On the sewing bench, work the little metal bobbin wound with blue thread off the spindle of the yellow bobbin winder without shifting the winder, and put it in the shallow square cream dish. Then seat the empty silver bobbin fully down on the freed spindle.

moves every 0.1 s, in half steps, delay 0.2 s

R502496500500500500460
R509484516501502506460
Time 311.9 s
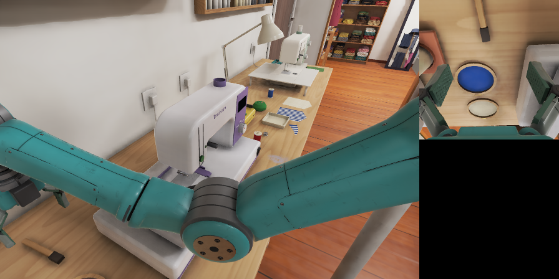C534 R412602319500600500550500587096

R519464540505506519460
R530446558507508528500
R536436570509510530500
R540430572509510530460
R543428573509510530461
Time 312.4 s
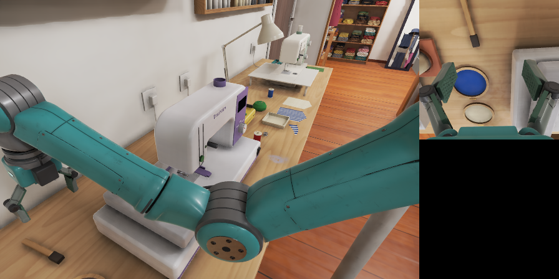C534 R417593329484599504553505584078

R546428572509510528500
R548430570510510524500
R553430567510510522500
R557430565512512521500
R559434564513512519500
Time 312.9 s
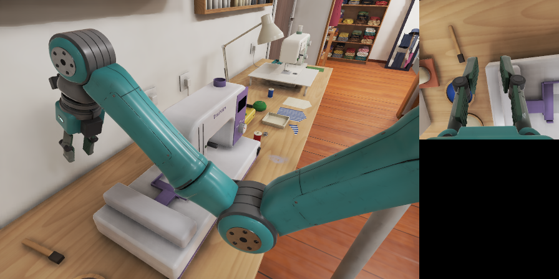C534 R429574349459590515559513580030

R561436564511510516500
R565440567512510514500
R567446569512512514500
R568452572510514510500
R569458576511514508500
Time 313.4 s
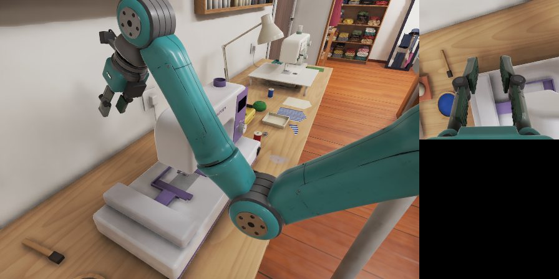C534 R446556368447580529564516575030

R567466579509514506500
R564474583506516501500
R563480587504516499500
R563484589505516497500
R561490591503516496500
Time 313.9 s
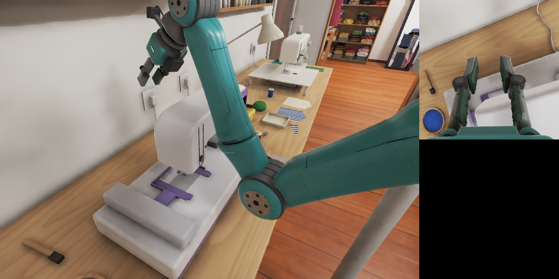C534 R464547390447574542573514567030

R558492592501514494500
R556494592499514494500
R556498592497514493500
R556500592496514491500
R559504590494514491500
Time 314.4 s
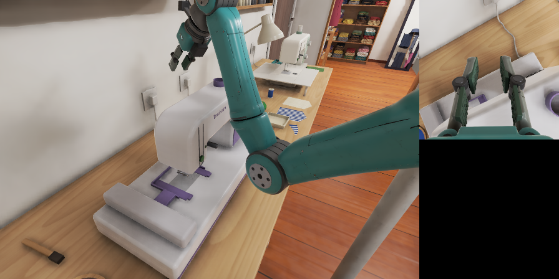C534 R480545417457576549582510556030

R559508590494514491500
R559512588492514490500
R559516586488512490500
R560520584486512489500
R563528579484510487500
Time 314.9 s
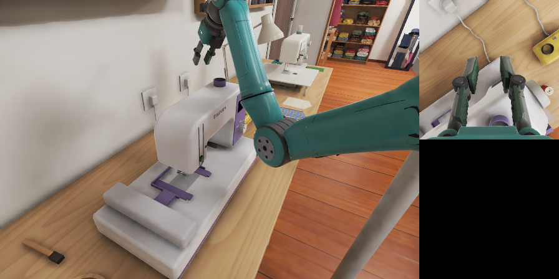C534 R496548443471583547589506545030

R563534575482510487500
R564542573480510488500
R563550567476510487500
R560556560472508487500
R557562553470506486500
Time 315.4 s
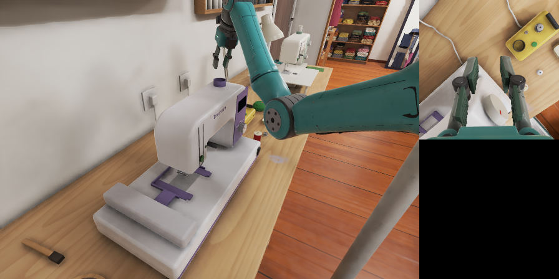C534 R513559465485594532594503535030

R554568547476506489500
R553574544487506494500
R549580542496506497500
R546584539502506500500
R544588535504506501500
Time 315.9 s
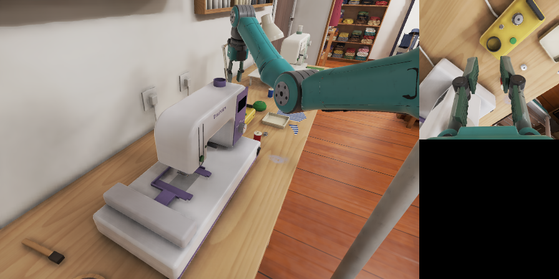C534 R529579480496599512596501528030

R541592532
R534582527502502500500
R523564518502502500500
R514540511504502499500
R506514503
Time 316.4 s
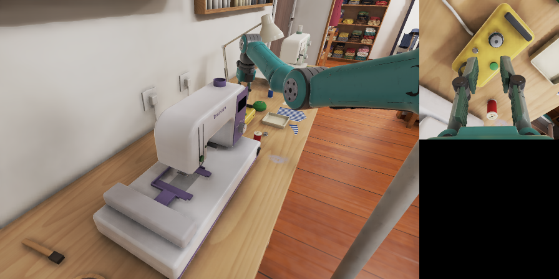C534 R540603490496599512597501525030

hold
hold
R498498498
hold
R500500500
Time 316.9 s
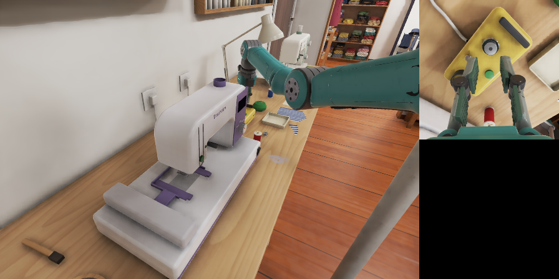C534 R541606491497599514597500524030

R500514512
R501528518500502500500
R502532511
R502528502
R500514498
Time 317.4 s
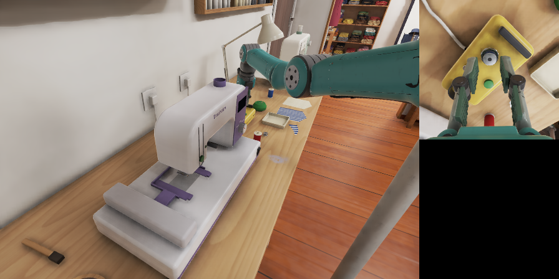C534 R541612494497599513597500523030

hold
hold
hold
hold
hold
R501492496
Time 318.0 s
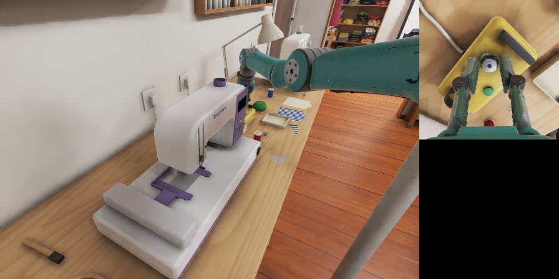C534 R541615494497599514597500523030

hold
hold
hold
R503498496
R503500496
hold
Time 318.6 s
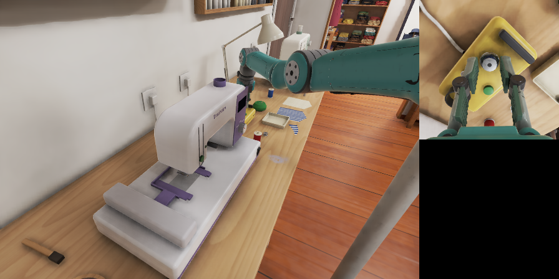C534 R541614494497599514597500523030

hold
hold
R501496496500500500470
hold
hold
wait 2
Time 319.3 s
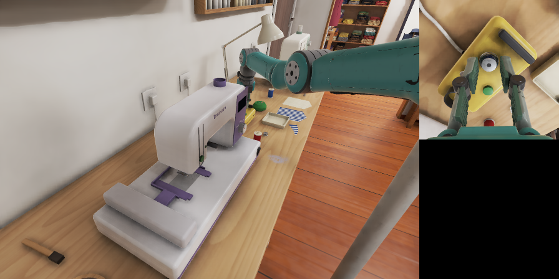C534 R541615494497599514597500523027

hold
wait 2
R503490496
R503480496
R500472498
R507466497
